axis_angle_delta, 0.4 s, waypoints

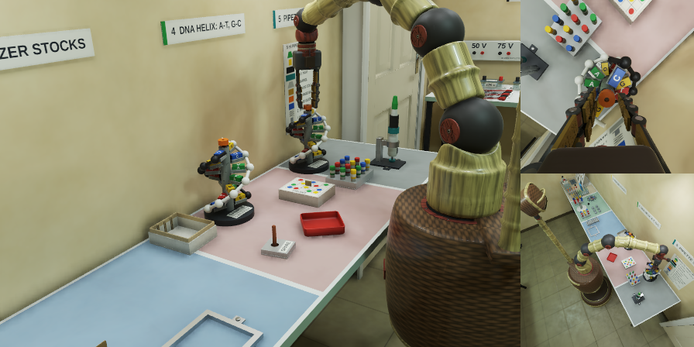R 477 -569 247, 1 0 -100, 91 41 1, 38. Base. Camera 231 1060 603, 24 -90 -35, -97 -24 -5

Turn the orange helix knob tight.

position: 0.0 0.0 0.0; rotation: -0.50 0.46 -0.73 0.7; gripper: 2.0
